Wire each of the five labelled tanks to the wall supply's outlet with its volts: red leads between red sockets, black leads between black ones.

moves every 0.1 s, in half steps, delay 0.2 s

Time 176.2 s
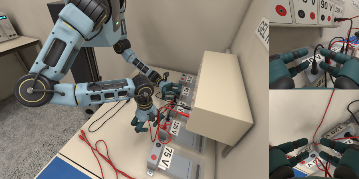C539 R515622338515599499588487546024t519480609i519520609m481520609r481480609e432559326 L558619382548500412412500452024t519520609i519480609m481480609r481521609e479583474

hold
R486508529502502501500 L490498517
R473518557502504501500 L480498537
R455528591503508502500 L464494566
R446532611503510502500 L454484586
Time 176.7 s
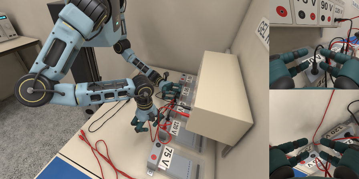C539 R515623339515599499588488546024t519480609i519520609m481520609r481480609e432559326 L557619383548500412412500452024t519520609i519480609m481480609r481520609e479584474

R446532611503510502500 L450460595e438500601
R456526594503508502500 L450436592e443490612
R472518559 L457420575e456484607
R487508528 L467422555e470482588
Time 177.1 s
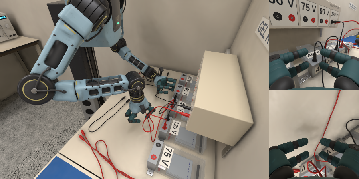C539 R506628355513599500590488541024t519480609i519520609m481520609r481480609e427562333 L551616395548501412412500452024t519520609i519480609m481480609r481520609e470585487

L482446531e485486554
L492472514e492494524
R500500500 Le496498505
hold
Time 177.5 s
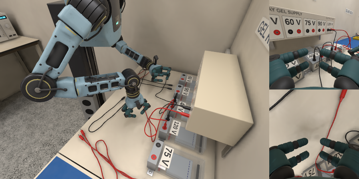C539 R503630363513599500591488540024t519480609i519520609m481520609r481480609e425563337 L545604406548501412412500452024t519520609i519480609m481480609r481520609e464582504

hold
hold
hold
B495496500
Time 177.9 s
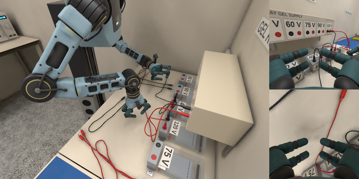C539 R503630363513599500591488540024t519480609i519520609m481520609r481480609e425563337 L544603407548500412412500452024t519520609i519480609m481480609r481520609e464582504

B486488500
B474478500
B464469500
B457463500
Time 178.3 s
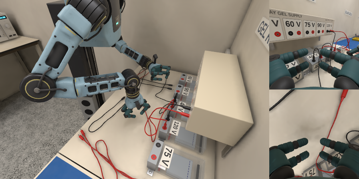C539 R502630362512599500591489540024t519480609i519520609m481520609r481480609e423563335 L544603406548500412412500452024t519520609i519480609m481480609r481520609e461582502

B454460500
B454461500
B458465500
B466471500
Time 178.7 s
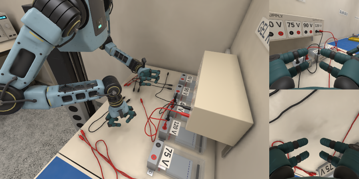C539 R482630348513599500591488540024t519480609i519520609m481520609r481480609e405563322 L524603392548500412412500452024t519520609i519480609m481480609r481520609e443582489

B476479500
B488489500
hold
hold
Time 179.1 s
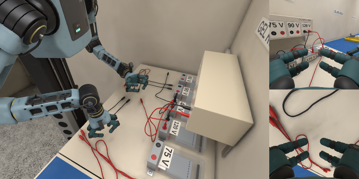C539 R466630336513599501591488540024t519480609i519520609m481520609r481480609e390563311 L508603380548500412412501452024t519520609i519480609m481480609r481520609e428582478

hold
hold
hold
hold
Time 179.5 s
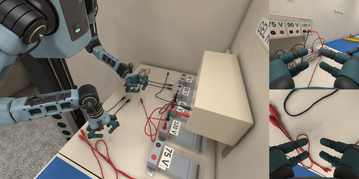C539 R467630336512599500591489540024t519480609i519520609m481520609r481480609e389563310 L509603381548500412412500452024t519520609i519480609m481480609r481520609e427582477

hold
hold
hold
hold
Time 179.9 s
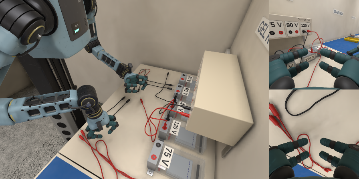C539 R466630336513599500591488540024t519480609i519520609m481520609r481480609e389563310 L508603380548500412412500452024t519520609i519480609m481480609r481520609e427582477

hold
R510490473501512498500 L505500531503504502500t500498500i500503500m500502500r500497500
R527480443503524500500 L513502564508508503500t500498499i500504498m500504498r500496498
R542470412504544498500 L525506605512512504500t500492495i500513492m500513492r500487492
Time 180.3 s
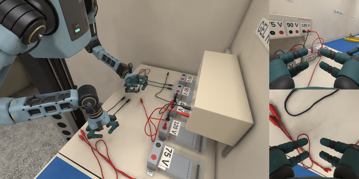C539 R467630336513599500591488540024t519480609i519520609m481520609r481480609e389563310 L508603380548500412412500452024t519520609i519480609m481480609r481520609e427582477

R552466399505556496500 L531508630517518507500t500497499i500504498m500504498r500496498
R549466399505554496500 L535510645523520512500t500492496i500512493m500512493r500488493e559432623
R543470410504544498500 L536508648530522517500t500500501i500500502m500500502r500500502
R527480440501526498500 L536510648536520519500t500501503i500496504m500496504r500504504
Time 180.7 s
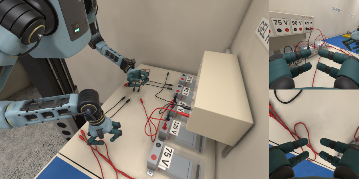C539 R473626323513599500597487519024t519480609i519520609m481520609r481480609e391564310 L511604394542507410409501458011t519515606i519488605m481488605r481512605e432577490

R512490469 L536512643541518522500t500503503
R502496491498504499500 L536512640545512526500
L534514639551506528500
L534514636553498529500
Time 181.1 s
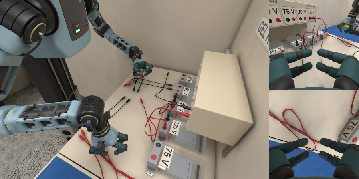C539 R479622312514599500599486500024t519480609i519520609m481520609r481480609e394566309 L516606416531525408405498468010t519514608i519488607m481488607r481512607e442562510

L533516634556492529500
L533518631556486529500
L534518629555480526500
L533518628553474522500
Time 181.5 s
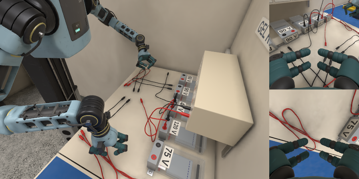C539 R479622311515599499599485499024t519480609i519520609m481520609r481480609e394566310 L522610443521558421406490468014t519515609i519485609m481485609r481515609e450546520

L533518628553472519500
L533522631550468517500
L533526631547468514500
L528542620542468511500
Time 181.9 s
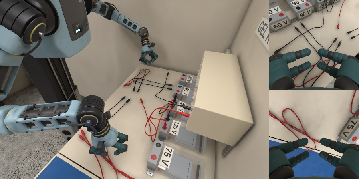C539 R479622311515599499599485499024t519480609i519520609m481520609r481480609e394566310 L528613466519582446413489453014t519515609i519485609m481485609r481515609e453538523

L524558602536472509500
L514576565524480505500
L505582531513490502500
L500560507506496499500
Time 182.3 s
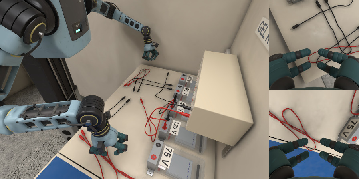C539 R479622312515599499599485499024t519480609i519520609m481520609r481480609e394566310 L533619486520593469422496437014t519515609i519485609m481485609r481515609e455538522

L497532498
hold
hold
hold
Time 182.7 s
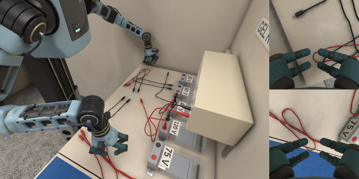C539 R479622312515599499599485499024t519480609i519520609m481520609r481480609e394566310 L535631492520595478427499432014t519515609i519485609m481485609r481515609e457544519

hold
hold
L498500496
hold
L498500496
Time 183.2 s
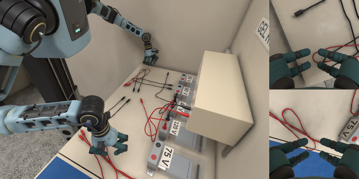C539 R479622312515599499599485499024t519480609i519520609m481520609r481480609e394566310 L534631492520595478427500432014t519515609i519485609m481485609r481515609e457544519

hold
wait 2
L502532504e511514488
L504562508502500501500
L504570508
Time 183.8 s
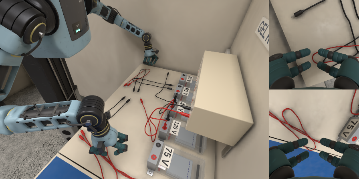C539 R479622312515599499599485499024t519480609i519520609m481520609r481480609e394566310 L534631491520595478427500432014t519515609i519485609m481485609r481515609e457544519

L502554504
L497536500
L496524499
L496514499
